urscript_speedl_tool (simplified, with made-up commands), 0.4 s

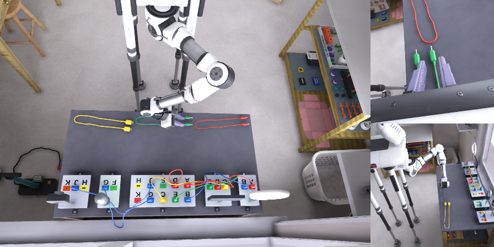R 101 1160 502, 74 67 1, 1 1 -100, 25. Base. Camera 1980, 9 92 39, 99 -10 0

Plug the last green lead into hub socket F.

speedl(in_tool([0.006, 0.003, 0.069, 0.02, 0.00, -0.02]), a=5)
rq_move(198)
set_base([0.000, 0.000, 0.000])
